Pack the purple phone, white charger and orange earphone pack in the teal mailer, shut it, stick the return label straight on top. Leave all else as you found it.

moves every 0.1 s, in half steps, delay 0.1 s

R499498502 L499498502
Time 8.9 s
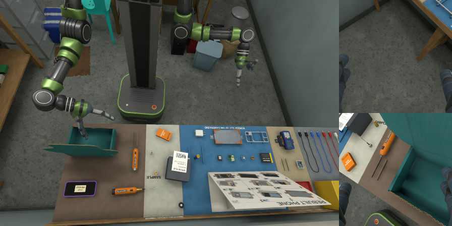C565 R441696313552576461420528447126t500425646i512574647m488574647e413647410 L640695403552581473439513422126t500575645i512426647m488426647e538657448

Rt500498499i500503499m500503499
Rt500490495i500510495m500510495
Rt500480488i500520488m500520488
Rt500476483i500524484m500524484
Rt500481486i500520486m500520486
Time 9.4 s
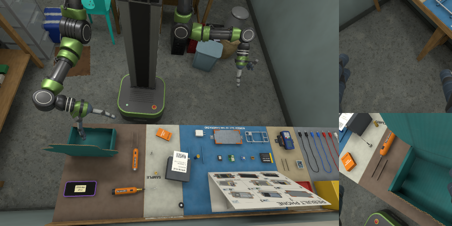C565 R441696313552576461420528447126t500412639i512586640m488586640e413647410 L640695403552581473439513422126t500575645i512426647m488426647e538657448

Rt500489491
hold
hold
R499498506t500501500i500499500m500499500
R493488524503506502500t500510506i500490506m500490506
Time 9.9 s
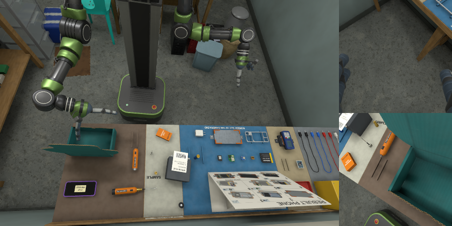C565 R441696313552576461420528447126t500397627i512602629m488602629e413647410 L640695403552581473439513422126t500575645i512426647m488426647e538657448

R485474547510514504500t500513509i500487508m500487508
R478460574515524507500t500503502i500497502m500497502
R473448594519532507500t500513508i500489506m500489506
R471440609523538509500t500502501i500498501m500498501
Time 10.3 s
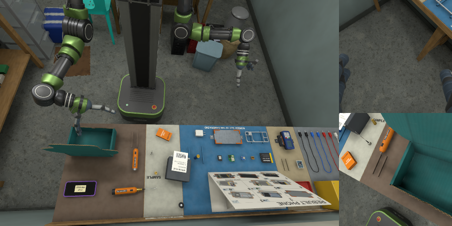C565 R439693318549578461416529453126t500408634i512592635m488592635e414650417 L640695403552581473439513422126t500575645i512426647m488426647e538657448

R468436617525540508500t500514507i500488506m500488506
R466434620527542510500t500498499i500501500m500501500
R466434620527540510500t500508504i500494503m500494503
R468436614527538510500t500515506i500488505m500488505
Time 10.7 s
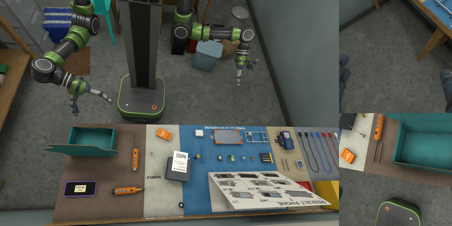C565 R434684336536585463407529476126t500416639i512585639m488585639e417656435 L640695403552581473439513422126t500575645i512426647m488426647e538657448

R471442604525534508500t500496498i500502499m500502499
R476454586521528508500
R482464564516520505500
R487478541510512504500
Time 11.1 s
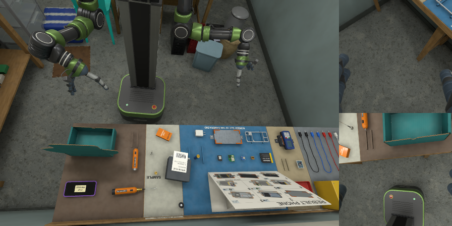C565 R429675352525592469403526498126t500416639i512584640m488584640e420657448 L640695403552581473439513422126t500575645i512426647m488426647e538657448

hold
R496496510
hold
hold
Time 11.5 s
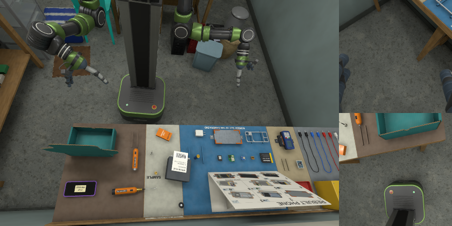C565 R428673357522593471403524504126t500411637i512587638m488587638e420657451 L640695403552581473439513422126t500575645i512426647m488426647e538657448

hold
hold
R498498503
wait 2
R498498503 B501498501
B502492506
B505484512
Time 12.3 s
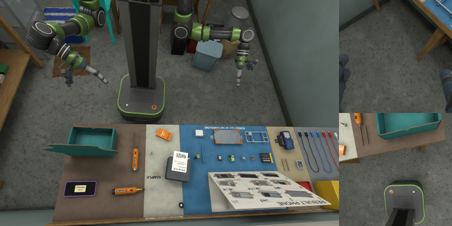C565 R428672357522593471403524504126t500411637i512587638m488587638e420657451 L640696403552581473439513422126t500575645i512426647m488426647e537657448

B507475519
B510467525
B513460531
B516453536
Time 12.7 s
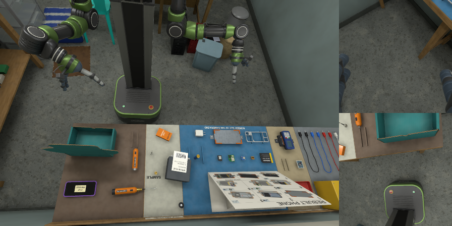C565 R423672351524593473403524498126t500411637i512587638m488587638e412657445 L632695410554581476444513418126t500575645i512426647m488426647e528657448

B517447540
B519442544
B521439548
B522436550
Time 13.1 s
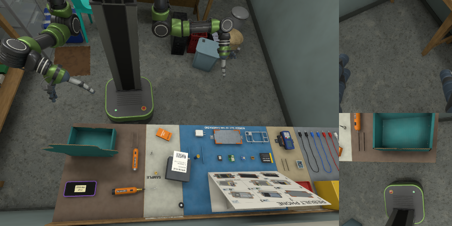C565 R415672338527593476404524486126t500411637i512587638m488587638e393657431 L615695423556581483455513412126t500575645i512426647m488426647e509657448

B522434551
B522433552
B523433552
B522434551
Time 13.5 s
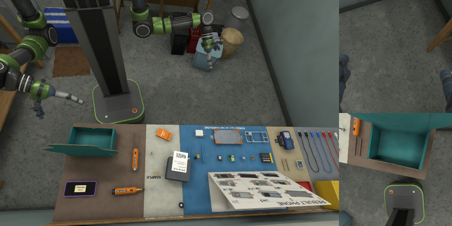C565 R407672321530593480407524471126t500411637i512587638m488587638e372657409 L592695435558581492469513406126t500575645i512426647m488426647e484657444

B521437549
B520440546
B518445542
B516450538
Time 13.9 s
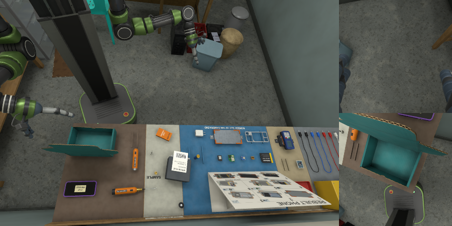C565 R402673303533593485412524458126t500411637i512587638m488587638e354657386 L569695443559581500483513402126t500575645i512426647m488426647e460657436

B514457534
B512463528
B509471522
B506479516
